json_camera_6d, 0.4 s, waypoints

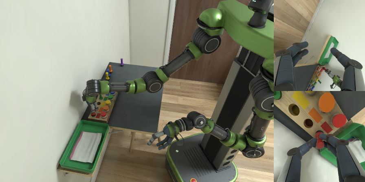R -281 116 1279, 0 76 65, 66 50 -57, 5, tips 0 -13 145, 12 8 146, -12 11 146. L 91 265 1003, -67 67 32, -67 -35 -66, 60, tips 0 39 145, 12 -38 146, -12 -38 147. Base. Camera 1045, 0 -72 -69
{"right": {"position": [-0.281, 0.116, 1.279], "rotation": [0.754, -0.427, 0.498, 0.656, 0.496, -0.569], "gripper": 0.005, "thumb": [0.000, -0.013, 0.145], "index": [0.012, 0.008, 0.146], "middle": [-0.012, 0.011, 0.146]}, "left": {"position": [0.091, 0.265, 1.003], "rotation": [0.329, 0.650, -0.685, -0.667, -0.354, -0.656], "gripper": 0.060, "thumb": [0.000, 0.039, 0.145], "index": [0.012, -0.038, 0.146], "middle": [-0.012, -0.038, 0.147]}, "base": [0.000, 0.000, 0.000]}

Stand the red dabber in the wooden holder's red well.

{"right": {"position": [-0.281, 0.124, 1.286], "rotation": [0.755, -0.427, 0.498, 0.656, 0.496, -0.569], "gripper": 0.000, "thumb": [0.000, -0.007, 0.142], "index": [0.012, 0.003, 0.144], "middle": [-0.012, 0.004, 0.144]}, "left": {"position": [0.091, 0.265, 1.003], "rotation": [0.329, 0.650, -0.685, -0.667, -0.354, -0.656], "gripper": 0.060, "thumb": [0.000, 0.039, 0.145], "index": [0.012, -0.038, 0.146], "middle": [-0.012, -0.038, 0.147]}, "base": [0.000, 0.000, 0.000]}
